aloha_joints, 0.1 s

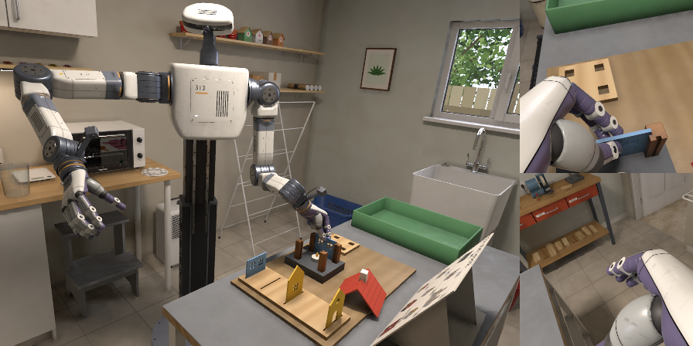R joints 96 75 -122 100 -119 5 -90, 599 -332 1170, 29 71 -64, 93 -37 0, 96, tips 15 -12 123, 21 106 124, 4 106 125, -13 107 122, -28 104 102. L joints -2 3 -2 103 -40 -99 129, 430 364 953, 42 22 -88, 56 -83 6, 1, tips 15 -35 125, 25 -50 126, 6 -53 125, -10 -43 57, -22 -42 52. Torso joints 927. Base. Camera 1392 -275 1515, -89 34 -29, 34 94 7
[-0.040, 0.044, -0.031, 1.792, -0.704, -1.727, 2.255, 0.01, 0.015, -0.035, 0.125, 0.025, -0.050, 0.126, 0.006, -0.053, 0.125, -0.010, -0.043, 0.057, -0.022, -0.042, 0.052, 1.671, 1.302, -2.130, 1.752, -2.083, 0.091, -1.564, 1.00, 0.015, -0.012, 0.123, 0.021, 0.106, 0.124, 0.004, 0.106, 0.125, -0.013, 0.107, 0.122, -0.028, 0.104, 0.102, 0.927, 0.000, 0.000, 0.000]

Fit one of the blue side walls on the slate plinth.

[-0.064, 0.048, -0.051, 1.881, -0.710, -1.778, 2.216, 0.08, 0.015, -0.031, 0.125, 0.025, -0.054, 0.127, 0.006, -0.057, 0.125, -0.010, -0.042, 0.057, -0.022, -0.042, 0.052, 1.673, 1.304, -2.132, 1.754, -2.082, 0.091, -1.566, 1.00, 0.015, -0.012, 0.123, 0.021, 0.106, 0.124, 0.004, 0.106, 0.125, -0.013, 0.107, 0.122, -0.028, 0.104, 0.102, 0.927, 0.000, 0.000, 0.000]
